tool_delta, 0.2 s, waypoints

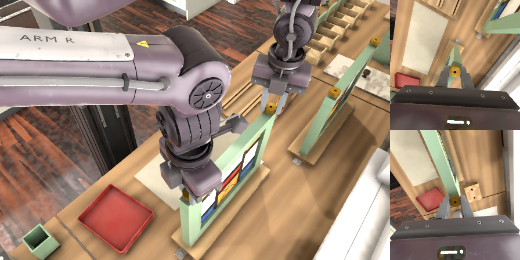R -7 485 250, 0 100 0, 57 0 -82, 24. L 178 485 468, 0 100 0, 94 0 -33, 24. Base. Camera 766, 0 77 63, 100 0 0

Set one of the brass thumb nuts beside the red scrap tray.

R500501499500500447476 L499500500500500445476 B500500500
